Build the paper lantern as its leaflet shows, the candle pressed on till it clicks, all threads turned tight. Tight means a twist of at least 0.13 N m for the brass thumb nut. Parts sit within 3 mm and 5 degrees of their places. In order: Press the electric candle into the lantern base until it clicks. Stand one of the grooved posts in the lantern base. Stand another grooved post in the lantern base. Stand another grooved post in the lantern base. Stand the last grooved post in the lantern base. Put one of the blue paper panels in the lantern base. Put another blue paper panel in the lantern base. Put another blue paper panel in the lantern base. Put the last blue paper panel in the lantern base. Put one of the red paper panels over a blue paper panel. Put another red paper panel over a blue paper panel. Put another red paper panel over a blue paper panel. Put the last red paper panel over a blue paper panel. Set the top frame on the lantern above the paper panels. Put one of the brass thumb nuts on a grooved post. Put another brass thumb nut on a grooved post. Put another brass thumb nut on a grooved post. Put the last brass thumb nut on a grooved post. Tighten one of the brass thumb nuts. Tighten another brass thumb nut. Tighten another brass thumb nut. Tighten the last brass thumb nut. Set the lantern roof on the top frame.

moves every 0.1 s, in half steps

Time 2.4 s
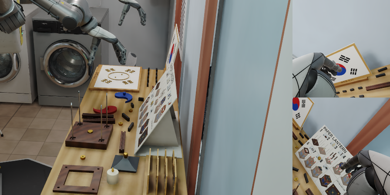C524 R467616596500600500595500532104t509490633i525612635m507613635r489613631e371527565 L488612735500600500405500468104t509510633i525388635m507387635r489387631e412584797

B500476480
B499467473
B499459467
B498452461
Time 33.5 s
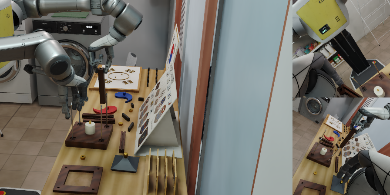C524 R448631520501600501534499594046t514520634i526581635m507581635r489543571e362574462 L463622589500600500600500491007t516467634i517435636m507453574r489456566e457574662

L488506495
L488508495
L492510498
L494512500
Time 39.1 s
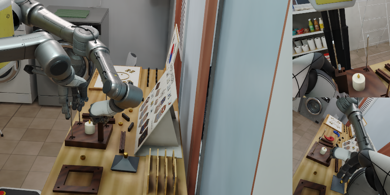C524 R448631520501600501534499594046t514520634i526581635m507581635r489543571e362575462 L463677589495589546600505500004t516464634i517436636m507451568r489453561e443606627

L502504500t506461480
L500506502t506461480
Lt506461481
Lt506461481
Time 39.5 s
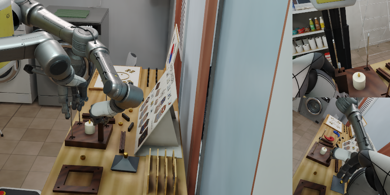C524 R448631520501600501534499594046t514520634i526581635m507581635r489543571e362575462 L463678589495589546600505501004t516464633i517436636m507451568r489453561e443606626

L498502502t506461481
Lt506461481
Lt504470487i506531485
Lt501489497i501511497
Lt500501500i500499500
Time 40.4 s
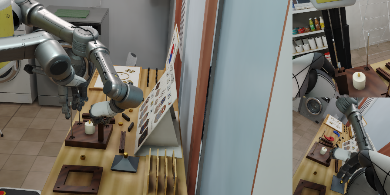C524 R448631520501600501534499594046t514520634i526581635m507581635r489543571e362575462 L463678589495589546600505501009t516467633i517433636m507451568r489453561e443607627

L498486490t499506500i499494499m500501503r500501503
L499470478t499508500i499491499m500502505r500502506
L501440476t499505501i499493500m500501508r500503507
L501414480498500500500i500498500m500501508r500502506e508442498
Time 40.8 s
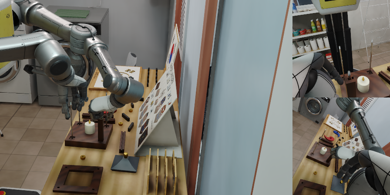C524 R448631520501600501534499594046t514520634i526581635m507581635r489543571e362575462 L463671584495589546600505501018t515473633i516425635m507453573r489456566e441603623

L502400494492500498500m499500506r500501504e534424532
L505398512486500499500t500499500i500502500m499500502r500500503e547422560
L516404531484500499500m500499502e546426578
Re502498500 L530416549482498501500e538436580
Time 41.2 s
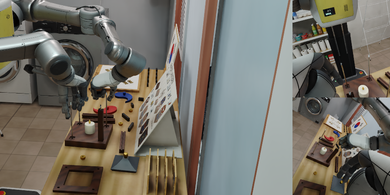C524 R448631520501600501534499594046t514520634i526581635m507581635r489543571e362575462 L466649586498593538600503500018t515473634i516425635m507453578r489457571e450586635

L545442566482498501500e530444583
L556472579482498501500e526462581
L560502583484498501500e520490577
L558532579484500499500e517516569
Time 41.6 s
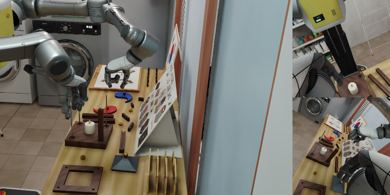C524 R448631520501600501534499594046t514520634i526581635m507581635r489543571e362575462 L479643603498597523600502500018t515473634i516426635m507453580r489457571e456578653

L543562560484500499500e511536556
L526586541484500499500e508550542
L513598523484500497500e503556530
L505602512486500497500e501562516
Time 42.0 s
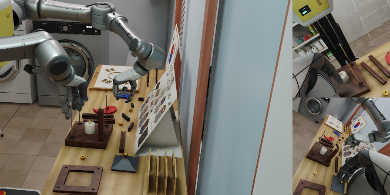C524 R448631520501600501534499594046t514520634i526581635m507581635r489543571e362574462 L484659610499599512600501500018t515473634i516426635m507453580r489457571e457588663

L500604506488500497500e496560506
L498606506488500497500e494564504
L498602506488500499500e490564500
L498598504488500499500e488562495
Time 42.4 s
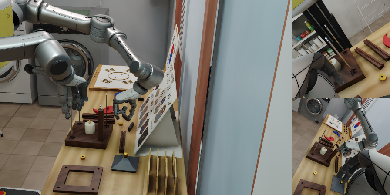C524 R448631520501600501534499594046t514520634i526581635m507581635r489543571e362574462 L485685611499600502600501500018t515473634i516426635m507453580r489457571e456602664

L500576502e487546487
L498552502
L496526502
hold
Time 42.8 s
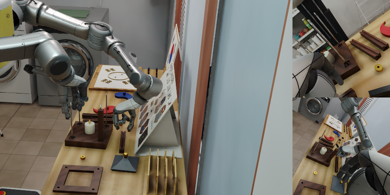C524 R448631520501600501534499594046t514520634i526581635m507581635r489543571e362574462 L485694611500600501600500500018t515473634i516426635m507453580r489457571e454610661

hold
L498516500
L498532498
L498538500
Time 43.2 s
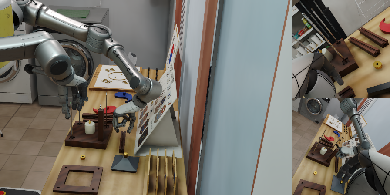C524 R448631520501600501534499594046t514520634i526581635m507581635r489543571e362574462 L485699610500600501600500500018t515473634i516426635m507453580r489457571e453612659

L498534502
L498520502
hold
hold
hold
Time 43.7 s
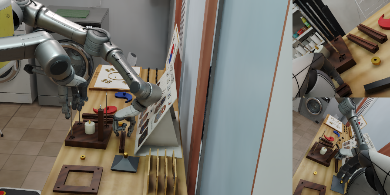C524 R448631520501600501534499594046t514520634i526581635m507581635r489543571e362574462 L485702610500600501600500500018t515473634i516426635m507453580r489457571e452615657

L500502502498500500500t501498500i500503500
Lt501496500i500504500
Li500504500
Lt501497500i500505500
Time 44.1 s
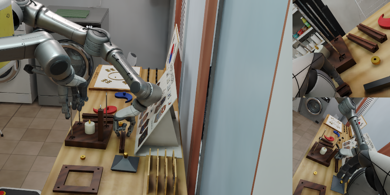C524 R448631520501600501534499594046t514520634i526581635m507581635r489543571e362574462 L485702610500600500600500500012t515469634i516429635m507453580r489457571e451616657

Lt500497500i500505500
Lt500497500i500505500
Lt500497500i500505500
Lt501497500i501506500
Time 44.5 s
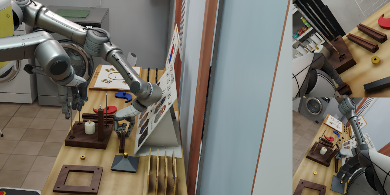C524 R448631520501600501534499594046t514520634i526581635m507581635r489543571e362574462 L485702610500600500600500500008t516467634i516433636m507453580r489457571e451615657

L498502502t500501500i501502499
Lt500497499i501505498m500500499r500500499
Lt500496499m500500497r500500497
L498498502t500494499
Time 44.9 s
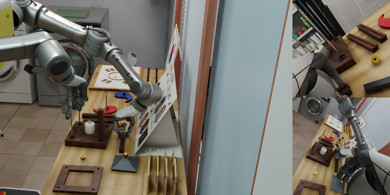C524 R448631520501600501534499594046t514520634i526581635m507581635r489543571e362574462 L485702610500600500600500500008t516467634i517434635m507452579r489456570e451616657

L498480498m500500497r500500497
L498458492m500500497r500499497
L497432484t500496499i500504499e516452509
L499410474
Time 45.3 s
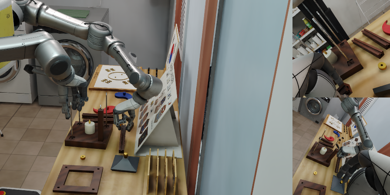C524 R448631520501600501534499594046t514520634i526581635m507581635r489543571e362574462 L485693608500600500600500500007t516466634i517434635m507452575r489456566e454609659

L498406456
L497412440
L496420428
L496424424e484458421
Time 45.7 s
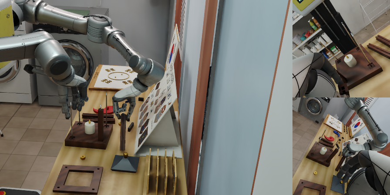C524 R448631520501600501534499594046t514520634i526581635m507581635r489543571e362575462 L485674595500600500600500500007t516467634i517434635m507452575r489455566e454599652

L495418436e485452435
L496408454500496500500e490448460
L491400478500480500500e509438518
Re502504500 L482396499500464500500e523434567
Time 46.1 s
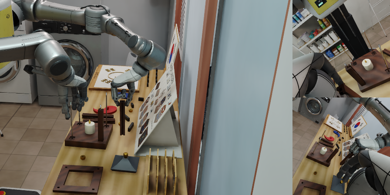C524 R448631520501600501534499594046t514520634i526581635m507581635r489543571e362575462 L484653584501600500600499507007t516467634i517434635m507452575r489455566e454587645

L479392511498454500500e524430589
L477392511498450502500e512430592
L475394511498448502500e506428586
L471398511498446502500
